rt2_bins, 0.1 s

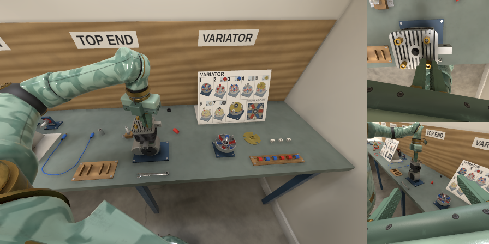R 353 -235 352, 25 96 -12, 91 -19 36, 110. L 394 299 223, 0 0 -100, 24 -97 0, 9. Base. Camera 146 35 562, 65 30 -70, 43 -90 0

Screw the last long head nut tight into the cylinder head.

0 128 128 128 128 128 128 0 128 128 128 128 128 84 255 128 128 128
